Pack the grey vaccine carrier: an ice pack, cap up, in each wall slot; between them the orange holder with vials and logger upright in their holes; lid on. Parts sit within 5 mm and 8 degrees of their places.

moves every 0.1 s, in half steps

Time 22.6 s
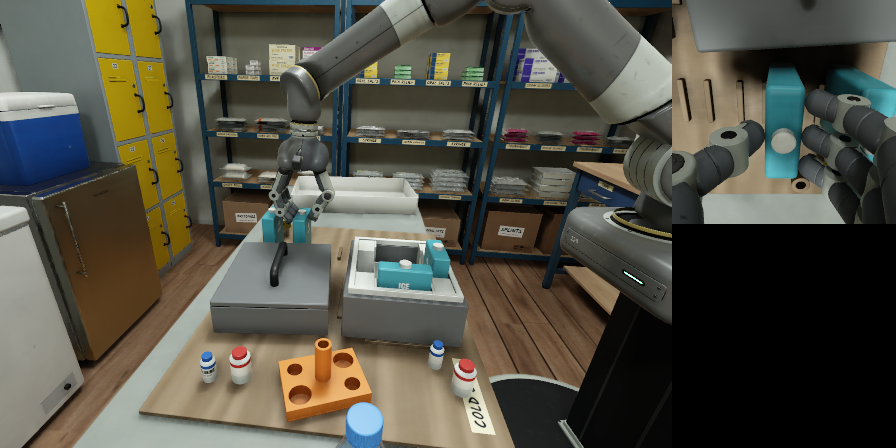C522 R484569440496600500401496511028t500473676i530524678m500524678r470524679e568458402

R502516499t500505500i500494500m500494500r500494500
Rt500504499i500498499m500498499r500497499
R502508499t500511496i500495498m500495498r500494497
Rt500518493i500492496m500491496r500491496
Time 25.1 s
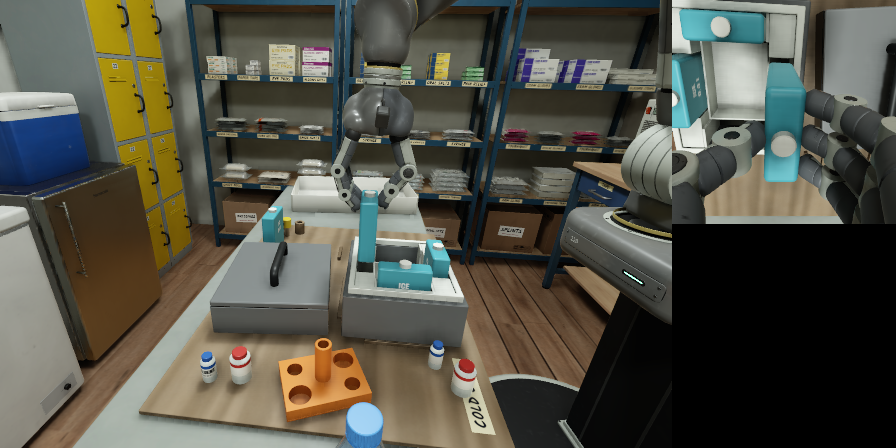C522 R518542394496600497401496511024t500475676i530522678m500522678r470522678e609430383

R501506497498498501500
R502514499499498503500
R500518500
R500518500
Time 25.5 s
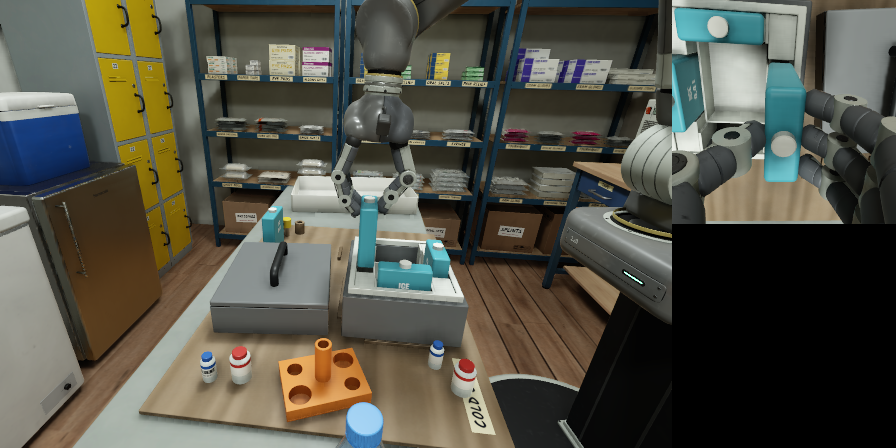C522 R518545394495600497401495510024t500475676i530522678m500522678r470522678e609430383

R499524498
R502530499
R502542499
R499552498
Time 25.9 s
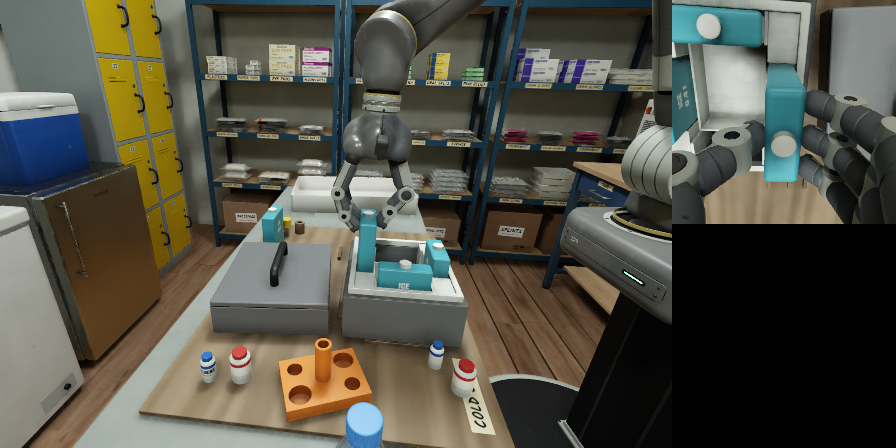C522 R518553394495600497401495510024t500475676i530523678m500522678r470522678e605432383

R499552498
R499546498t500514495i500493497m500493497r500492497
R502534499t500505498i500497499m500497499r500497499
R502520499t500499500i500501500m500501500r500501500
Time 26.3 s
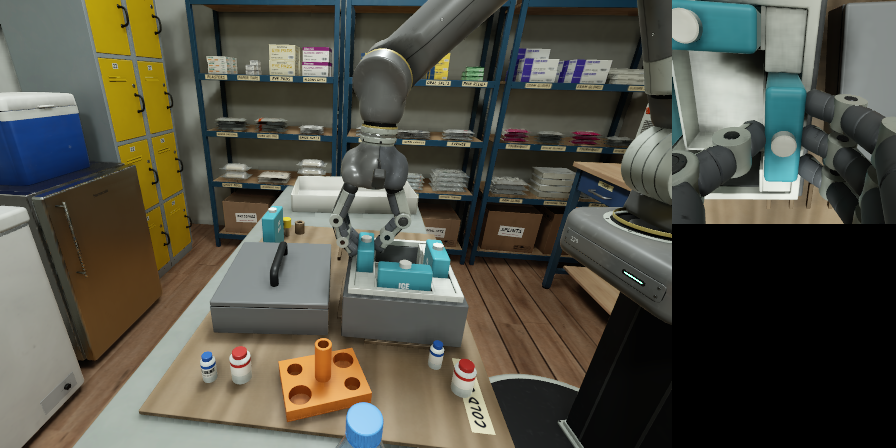C522 R518565393495600497401495510025t500474676i530523678m500523678r470523678e598434383

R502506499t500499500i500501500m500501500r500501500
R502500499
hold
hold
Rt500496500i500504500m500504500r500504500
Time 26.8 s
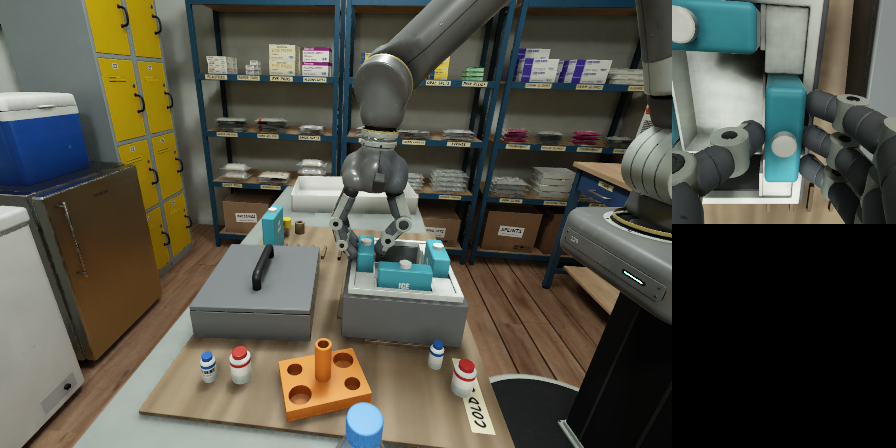C522 R518565393495600497401495510028t500473676i530524678m500524678r470524679e598434383

R500496500t500493500i500507500m500507500r500508500
R500480500t500494500r500507499
R498462501t500497500r500504500
R494452505t500499500
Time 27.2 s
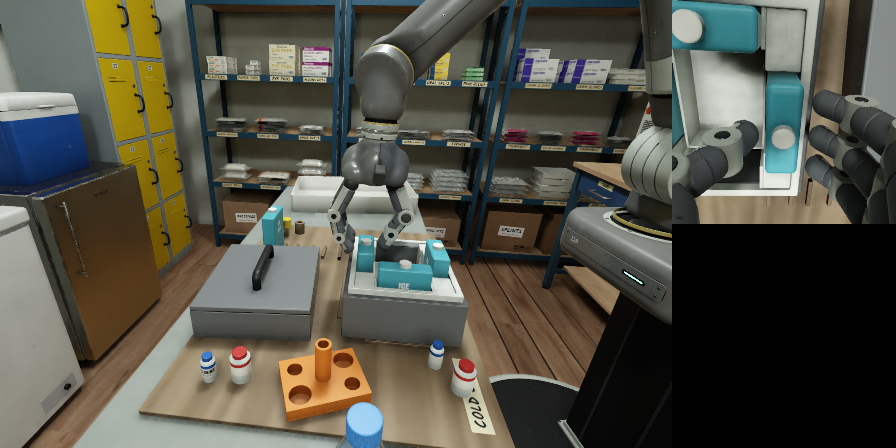C522 R518561393494600497401495510041t500467676i530531678m500531678r470531678e601433383

R485454516
R457464540501500497500
R429476565
R413486582501502497500
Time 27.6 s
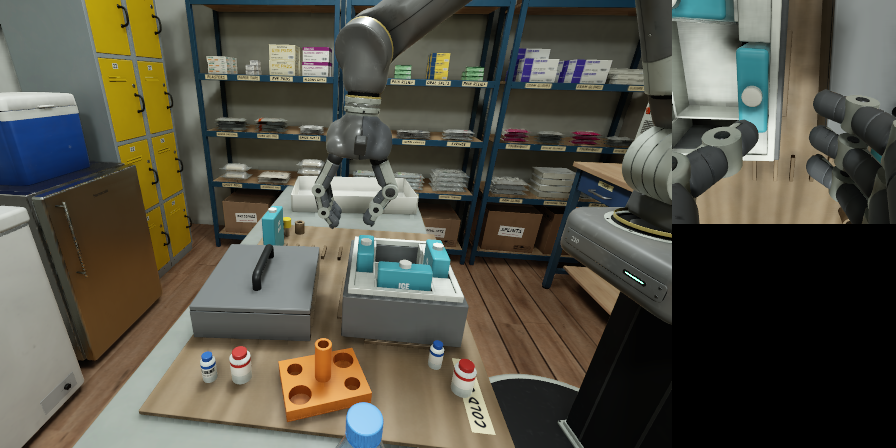C522 R509553402496600497401496510041t500467676i530531678m500531678r470532678e596435385

R409488588501502497500
R407488589502500499500
R406490587504500498500
R411492583
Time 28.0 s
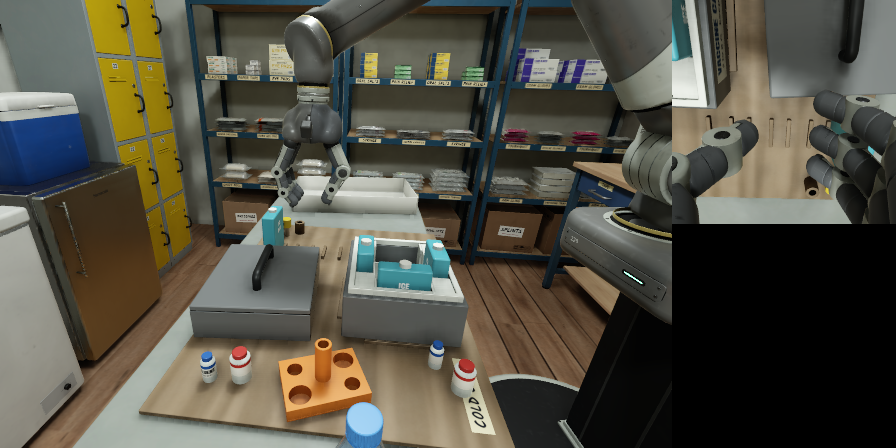C522 R488550421499600499401499510041t500467676i530531678m500531678r470532678e578448393

R415494578502500499500
R422502573
R429516565503500501500
R442526554503500501500
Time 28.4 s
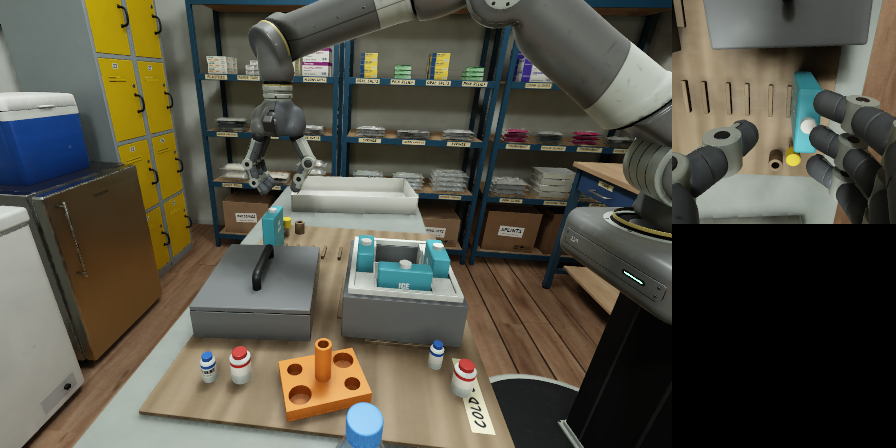C522 R471551437500600499401500510041t500467676i530531678m500531678r470532678e562466402

R464536535
R481536516
R493520503
hold
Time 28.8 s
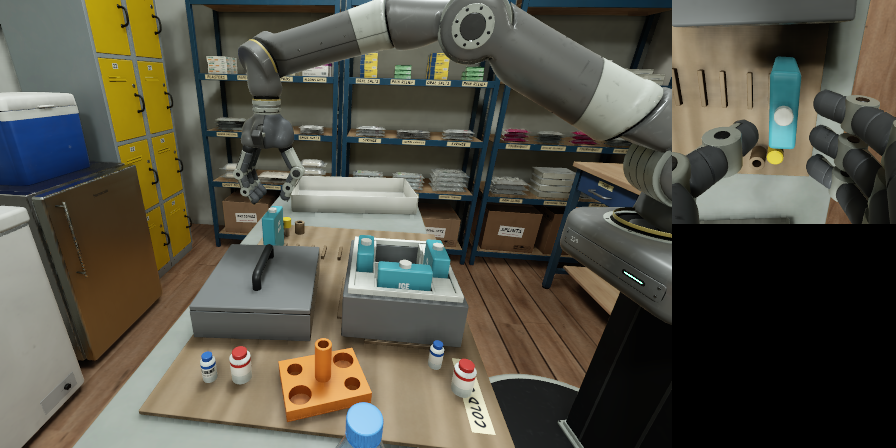C522 R466558442500600500401500510041t500467676i530531678m500531678r470532678e557476406

hold
hold
R499516498
R501534497t500504500i500495500m500495500r500495500
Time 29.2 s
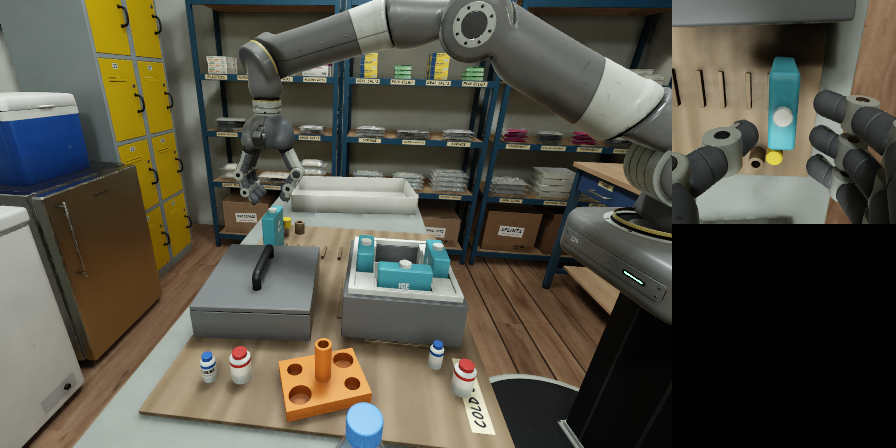C522 R466559442500600500401500510041t500467676i530531678m500531678r470532678e557475406

R502546499t500505500r500494500
R500548500t500505500i500495500m500495500r500494500
R500540500t500505500i500495500m500495500r500494500
R500528500t500505500i500495500m500495500r500494500
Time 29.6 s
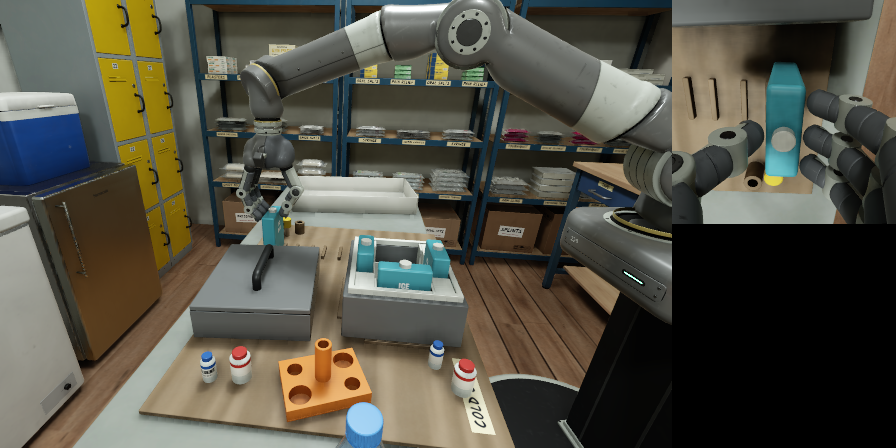C522 R466568442500600500401500510031t500471676i530526678m500526678r470526678e555478406

R500514500500500500500t500505500i500495500m500495500r500494500
Rt500501500i500499500m500499500r500499500
Rt500507497i500496498m500496498r500496498
Rt500515494i500493497m500493497r500493497
